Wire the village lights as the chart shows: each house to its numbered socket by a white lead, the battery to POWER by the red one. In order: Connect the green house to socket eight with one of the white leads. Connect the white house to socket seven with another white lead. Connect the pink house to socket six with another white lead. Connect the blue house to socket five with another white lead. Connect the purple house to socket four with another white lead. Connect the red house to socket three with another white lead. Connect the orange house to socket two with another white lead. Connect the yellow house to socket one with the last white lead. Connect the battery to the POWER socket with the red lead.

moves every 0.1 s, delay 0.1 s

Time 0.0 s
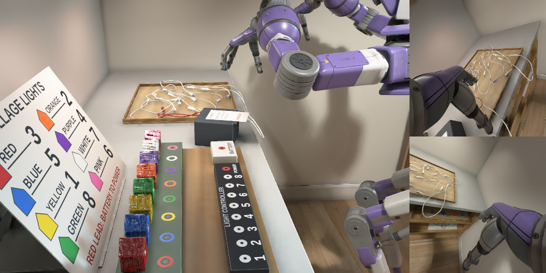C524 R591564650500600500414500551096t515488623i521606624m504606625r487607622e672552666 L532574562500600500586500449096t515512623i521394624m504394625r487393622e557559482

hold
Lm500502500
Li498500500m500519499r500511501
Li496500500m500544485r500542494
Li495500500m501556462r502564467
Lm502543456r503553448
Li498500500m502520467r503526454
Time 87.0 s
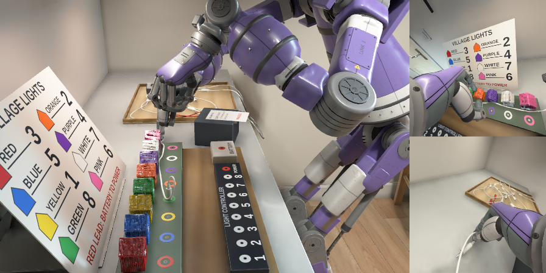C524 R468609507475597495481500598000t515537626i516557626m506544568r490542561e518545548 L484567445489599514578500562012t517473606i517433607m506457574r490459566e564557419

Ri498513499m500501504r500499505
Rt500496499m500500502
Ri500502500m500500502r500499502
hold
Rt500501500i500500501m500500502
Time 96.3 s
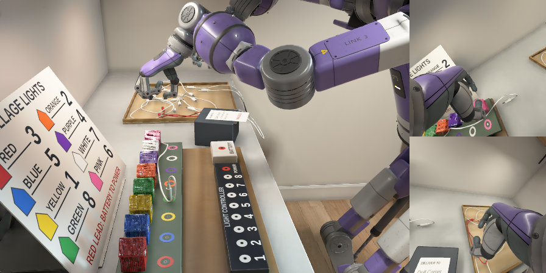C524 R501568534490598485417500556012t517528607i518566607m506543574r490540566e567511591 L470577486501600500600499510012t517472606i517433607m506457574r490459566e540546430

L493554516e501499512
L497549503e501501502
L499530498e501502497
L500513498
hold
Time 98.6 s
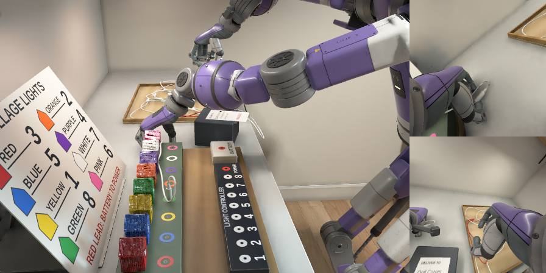C524 R501568534490598485417500556012t517528607i518566607m506543574r490540566e567511591 L467615495500600500600500498018t517476606i517430607m506457574r490459566e543550441

Li500505500
Li500505500
Lt500499500i500505500
Lt500498500
Lt500497500i500504500
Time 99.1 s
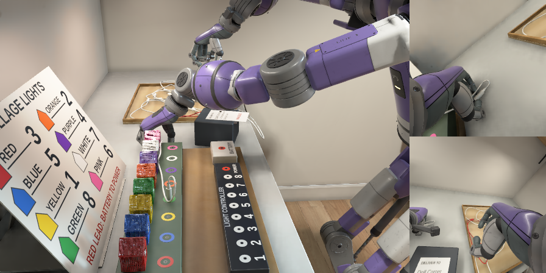C524 R501568534490598485417500556012t517528607i518566607m506543574r490540566e567511591 L467615495500600500600500498010t517471606i518436607m506457574r490459566e543550441

Lt500497500i500504501
Lt500497500i500504501
Lt500497500i500504500
Lt501497500i501505500
Lt501497500i501505500
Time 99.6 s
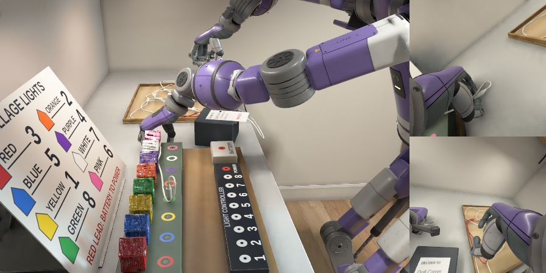C524 R501568534490598485417500556012t517528607i518566607m506543574r490540566e567511591 L467615495500600500600500498003t517468606i518441608m506457574r490459566e543550441

hold
Lt501493496i501506496m500500499r500500499
Lt502485491i503514491m500500497r500500497
Lt503479486i504519486
Lt502480488i504518488m500500497r500500497
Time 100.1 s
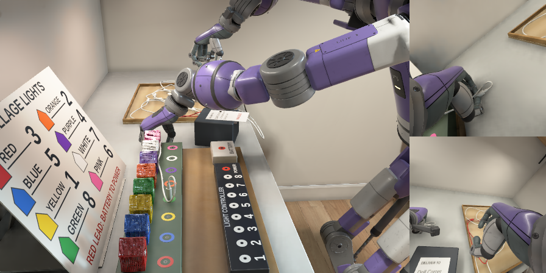C524 R501568534490598485417500556012t517528607i518566607m506543574r490540566e567511591 L467616495500600500600500498000t518465606i519444607m506457573r490459565e543550441

Lm500500497r500500497
Li504519488m500500497
Lm500500497r500500497
hold
R498499491495500500500 L500494500i504519487m500500497r500499497
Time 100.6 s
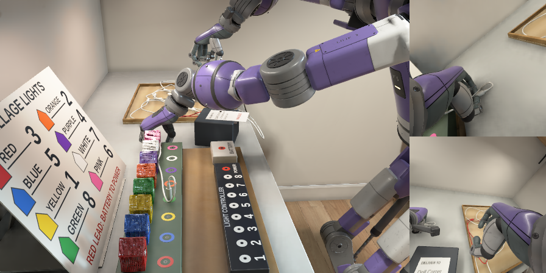C524 R501568534490598485417500556012t517528607i518566607m506543574r490540566e567511591 L467615495500600500600500498000t517463605i519444607m506457568r490459561e543550441

R495496476486500500500 L500480500
R491494461478500500500 L503465494505497500500t503481488i504520486m500500497r500499498
R489493450473500500500 L510456481512491501500e494493448
R488493445469500500500 L517455468520486502500m500499498r500499498e501499430
R489493442468500500500 L522459460525483502500
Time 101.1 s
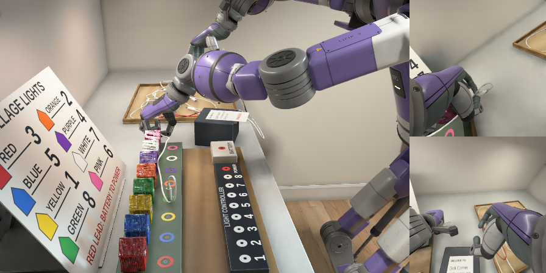C524 R498565519490591460417515554012t517528607i518566607m506543574r490540566e563512589 L468604492499600507600501503000t517463605i519445608m506457564r490458557e541548430

R489493443467500500500 L525465457529482504500
R489494444468500500500e485514488 L525469458529483506500
R488495442469500501500e482517484 L525470458530483508500
R488497442471500501500e480523480 L524471461530485510500
R490503445478501500500e478526475 L523474464528486511500
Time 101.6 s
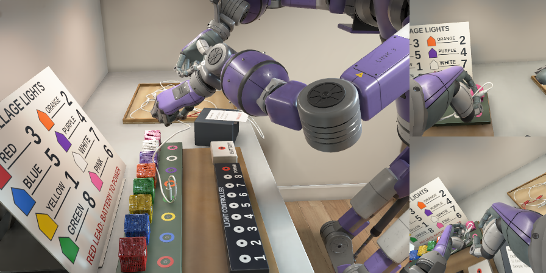C524 R492561488491556418417541538012t517528607i518566607m506543574r490540566e555518582 L480585473481584550594501534000t517463605i519445608m506456563r490457556e554555394

R493510452488501500500e477523471 L521478469525488510500
R496511465 L515484478518491508500
R498507483 L507493489509496504500
R499501496499500501500 L501497498
hold
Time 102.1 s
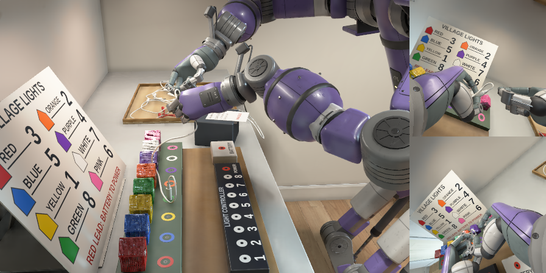C524 R488563467490538408417548529012t517528607i518566607m506543574r490540566e546528571 L488574460459558571587500550000t517463605i519445608m506456563r490457556e572561379

hold
hold
hold
hold
R499512491498503503500
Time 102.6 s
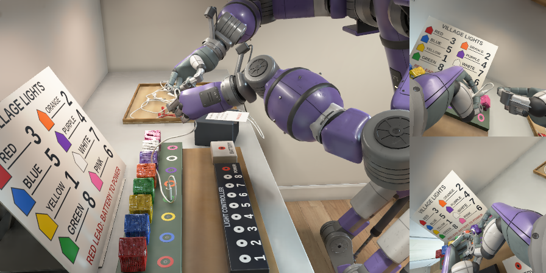C524 R488563467490537408417548528012t517528607i518566607m506543574r490540566e546528571 L488574461459558571587500550000t517463605i519445608m506456563r490457556e572561379

R499521481496506505500
R499521480496505504500
R498512487
R498505495
hold
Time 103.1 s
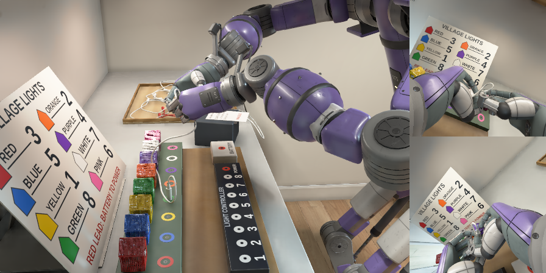C524 R487570460483533407416545531012t517528607i518566607m506543574r490540566e545538565 L488574461459558571587500550000t517463605i519445608m506456563r490457556e572561379

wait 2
Rt500505500i500496501
hold
Ri500495500
Rt500502500i501495500
Ri501494500
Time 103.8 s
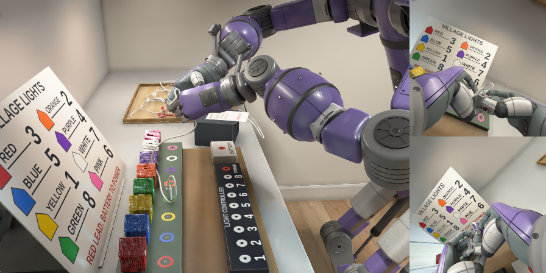C524 R487570460483533407416545531005t517532607i518562608m506543574r490540566e545538565 L488574461459558571587500550000t517463605i519445608m506456563r490457556e572561379

Rt500501500i501495500
Rt500502500i500495500
Rt500503500i500499500
Rt501503498i501496498
Rt501511493i502489492m500500498r500500497
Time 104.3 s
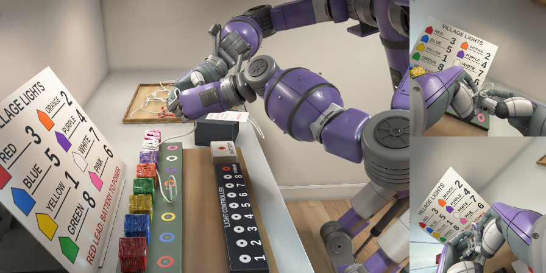C524 R487570460483533407416545531001t517534607i518557609m506543574r490540566e545538565 L488574461459558571587500550000t517463605i519445608m506456563r490457556e572561379

Rt502517488i504482487m500500497
Rt503519488i505481486m500500497r500500497
Rt503520488i505480486m500500497r500500497
Rm500500497r500500497
Rm500500497
Rt503520487i505480485m500500497r500500497
